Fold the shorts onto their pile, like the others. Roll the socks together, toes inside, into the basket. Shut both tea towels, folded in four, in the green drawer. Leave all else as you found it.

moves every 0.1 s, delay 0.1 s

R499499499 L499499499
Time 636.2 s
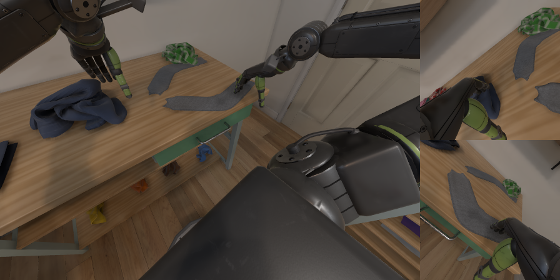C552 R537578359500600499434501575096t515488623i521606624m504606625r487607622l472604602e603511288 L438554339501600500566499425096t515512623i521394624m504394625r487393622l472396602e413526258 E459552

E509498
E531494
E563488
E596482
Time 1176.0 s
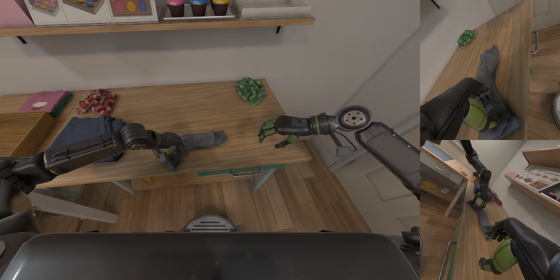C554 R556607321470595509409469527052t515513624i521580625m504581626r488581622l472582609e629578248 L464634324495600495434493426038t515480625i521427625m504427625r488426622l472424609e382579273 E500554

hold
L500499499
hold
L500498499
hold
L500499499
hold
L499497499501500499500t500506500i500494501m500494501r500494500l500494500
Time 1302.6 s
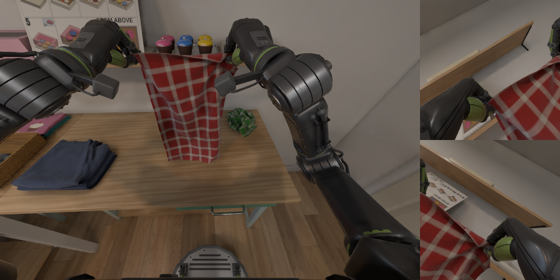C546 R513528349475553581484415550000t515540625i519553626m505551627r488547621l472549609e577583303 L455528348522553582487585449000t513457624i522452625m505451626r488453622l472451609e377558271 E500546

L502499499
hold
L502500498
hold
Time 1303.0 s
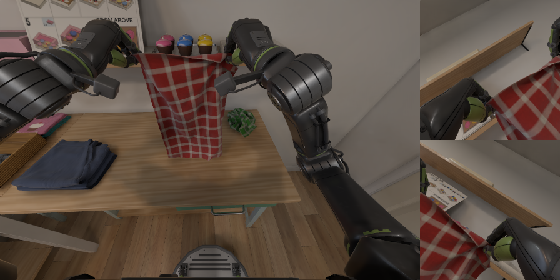C546 R513528349475553581484415550000t515540625i519553626m505551627r488547621l472549609e577583303 L455528348522553582487585449000t513457624i522452625m505451626r488453622l472451609e377558272 E500546

hold
L501498499
hold
hold
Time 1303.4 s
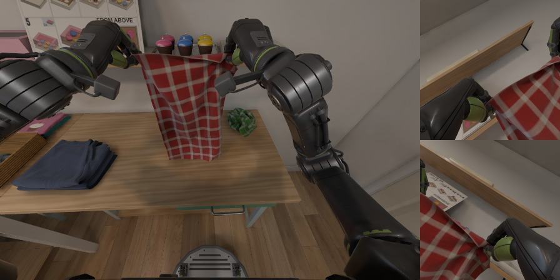C546 R513528349475553581484415550000t515540625i519553626m505551627r488547621l472549609e577583303 L455529348522553582487585449000t513457624i522452625m505451626r488453622l472451609e377558271 E500546

hold
hold
hold
hold
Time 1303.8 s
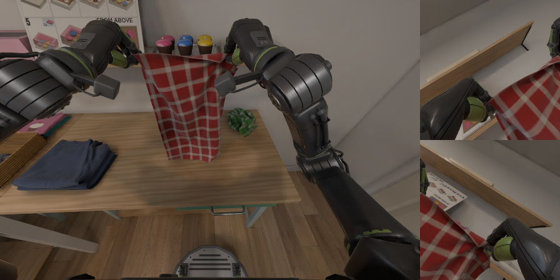C546 R513528349475553581484415550000t515540625i519553626m505551627r488547621l472549609e577583303 L455529348522553582487585449000t513457624i522452625m505451626r488453622l472451609e377558271 E500546

hold
hold
hold
hold
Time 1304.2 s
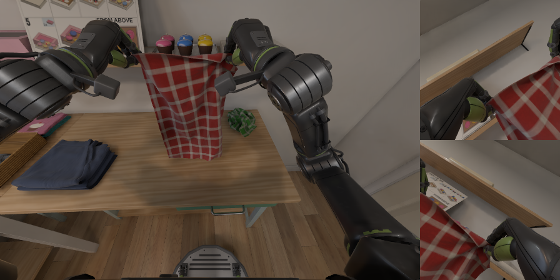C546 R513528349475553581484415550000t515540625i519553626m505551627r488547621l472549609e577583303 L455529348522553582487585449000t513457624i522452625m505451626r488453622l472451609e377558272 E500546

hold
hold
hold
hold
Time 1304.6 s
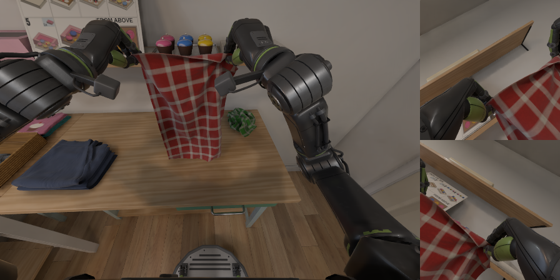C546 R513528349475553581484415550000t515540625i519553626m505551627r488547621l472549609e577583303 L455529348522553582487585449000t513457624i522452625m505451626r488453622l472451609e377558272 E500546

hold
hold
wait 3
R501499499 L502499499
R502499501 L503499500 B499500500
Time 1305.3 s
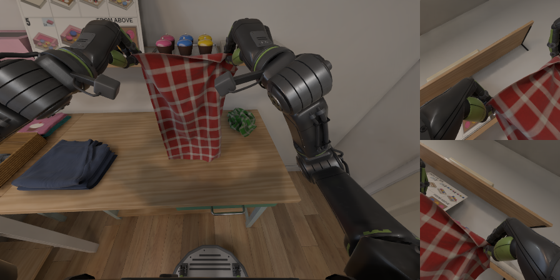C546 R513528349475553581484415550000t515540625i519553626m505551627r488547621l472549609e577583303 L455529348522553582487585449000t513457624i522452625m505451626r488453622l472451609e377558272 E500546

R503499502 L503499502 B497501501
R505499503 L504498504 B495502501
R505498504 L504498505 B493502501
R505498506500501500500 L505499507 B491503502
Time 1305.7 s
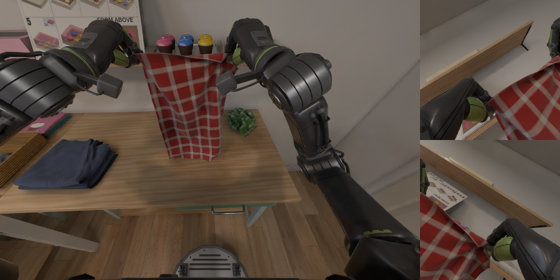C546 R514528351475553581484415550000t515540625i519553626m505551627r488547621l472549609e577583302 L456528350522553582487585448000t513457624i522452625m505451626r488453622l472451609e378558273 E500546

R506499508 L506499508501501500500 B490503502
R506498509e507499498 L506498510e505499509 B489504502
R507499511 L507499512 B488504502
R509499512 L509499513500501500500 B487505503
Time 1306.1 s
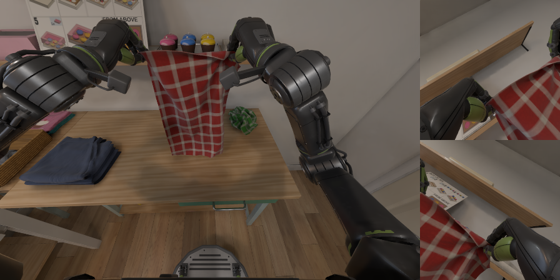C546 R515528355475553581485415551000t515540625i519553626m505551627r488547621l472549609e579583302 L458529354523553582487585449000t513457624i522452625m505451626r488453622l472451609e380559276 E500546

R509499512500501500500 L509499514 B486505503
R509499513 L509498514 B485505503
R509498513501501500500 L509498514 B485505503
R510499513 L509498514 B485505503
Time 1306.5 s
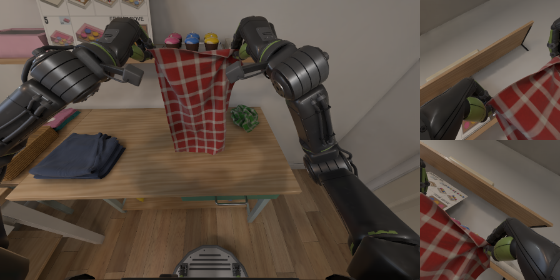C546 R519528362476553581485415551000t515540625i519553626m505551627r488547621l472549609e581583300 L462529361523553582487585449000t513457624i522452625m505451626r488453622l472451609e385559282 E500546

R510499514 L509499515500501500500 B484505503
R509499513 L509499515 B485505503
R509498512500501500500 L509498514 B485505503
R508499512 L508498513501501501500 B486504503
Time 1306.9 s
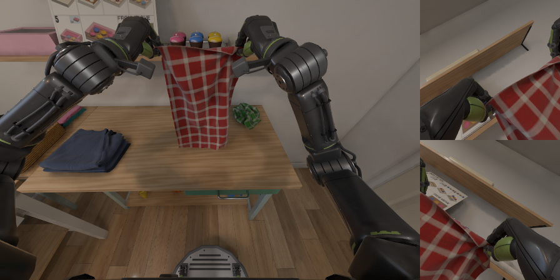C546 R522528367477553582485415551000t515540625i519553626m505551627r488547621l472549609e583583301 L465529367524553581486585449000t513457624i522452625m505451626r488453622l472451609e389560287 E500546

R508499511 L508499512 B487504503
R508499510 L508499511 B488504503
R507499510501501500500 L508499511 B489504502
R506499508 L506499509 B490503502
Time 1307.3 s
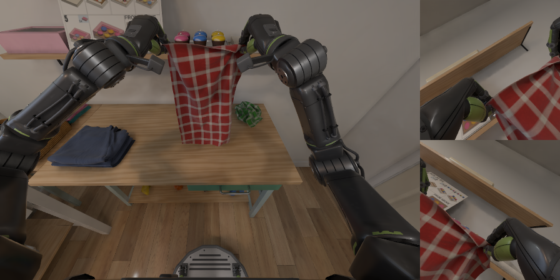C546 R526528373477553582486415551000t515540625i519553626m505551627r488547621l472549609e584582301 L468529373524553581485585449000t513457624i522452625m505451626r488453622l472451609e393560291 E500546

R505499506 L505498506500501500500 B492503502
R505499505 L504498505e503497503 B493502502
R503498503 L503499504e502496502 B495502501
R502499501 L502499502e502499502
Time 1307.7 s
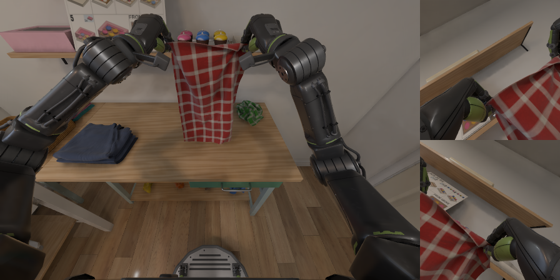C546 R528528376478553582486415551000t515540625i519553626m505551627r488547621l472549609e585582300 L470528377525553581485585449000t513457624i522452625m505451626r488453622l472451609e395560293 E500546

R501499500 L502498500 B499500500
hold
hold
hold
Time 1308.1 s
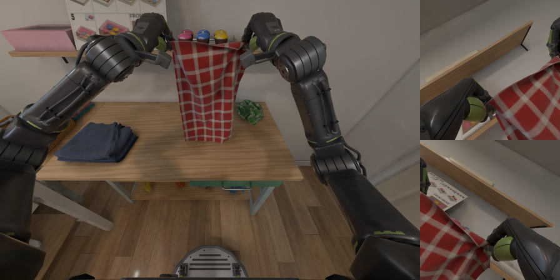C546 R528528377478553582486415551000t515540625i519553626m505551627r488547621l472549609e585581300 L471528378525553581485585449000t513457624i522452625m505451626r488453622l472451609e396559293 E500546

hold
hold
hold
hold
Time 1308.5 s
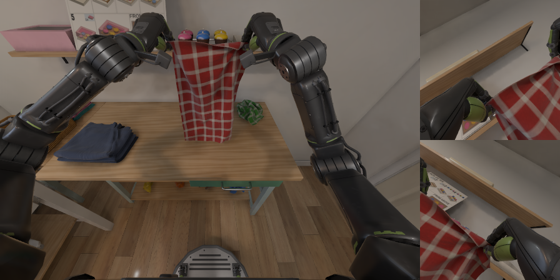C546 R528528377478553582486415551000t515540625i519553626m505551627r488547621l472549609e585581300 L471528378525553581485585449000t513457624i522452625m505451626r488453622l472451609e396559293 E500546

hold
R501488506 L501488506
R500479514 L501479514
R500482523 L501482523
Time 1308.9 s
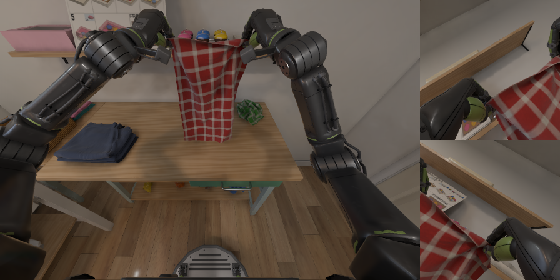C546 R528525379478553582486415551000t515540625i519553626m505551627r488547621l472549609e584580301 L471525380525553581485585449000t513457624i522452625m505451626r488453622l472451609e396558294 E500546

R500491530 L500491530
R501497538 L501496537
R501499542 L501499542
R501501541 L501501542
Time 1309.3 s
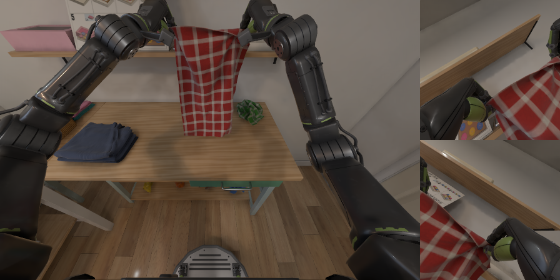C546 R528522394478553582486415551000t515540625i519553626m505551627r488547621l472549609e580573305 L471522395525553581485585449000t513457624i522452625m505451626r488453622l472451609e403554299 E500546

R501505537 L500504537
R500514525 L500513525e515501508
R500523512 L500524513
R500533498499499499500 L500534498500501500500
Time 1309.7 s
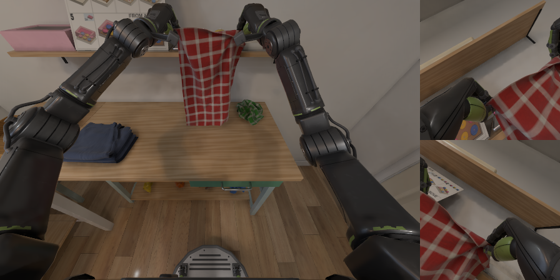C546 R528526408478553582486415551000t515540625i519553626m505551627r488547621l472549609e574569307 L471527409525553581485585449000t513457624i522452625m505451626r488453622l472451609e411553303 E500546

R501539487498498499500 L500540487498501501500
R501542477498498499500 L500542476498501501500
R501543469498498499500 L500542469498502501500e480529484
R500542464497498499500 L500541464497502501500
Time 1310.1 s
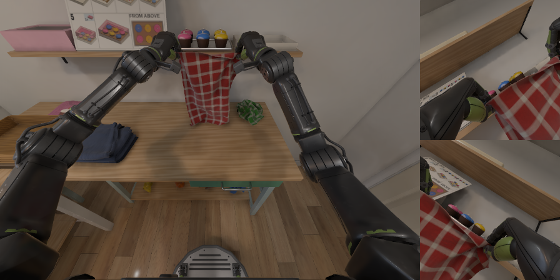C546 R528544402477555580484417553000t515540625i519553626m505551627r488547621l472549609e578581302 L471544402526555579483583448000t513457624i522452625m505451626r488453622l472451609e407565300 E500546

R500540461497498499500e519532475 L500540461497502502500
R501537460497498499500 L501539460497502502500
R501538460497498499500 L501538460497502501500
R501538460497498499500 L500538460497502501500
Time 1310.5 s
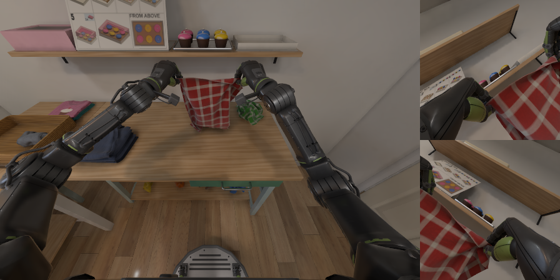C546 R528561385475559577481419555000t515540625i519553626m505551627r488547621l472549609e586596292 L471562386527559576480581445000t513457623i522452625m505451626r488453622l472451609e398576291 E500546

R500538460497498499500 L500538460497502501500
R500538459497498499500 L500538459497502501500e485517473
R500538459497497499500 L500538459497502502500
R501538460497497499500 L500539460497502502500
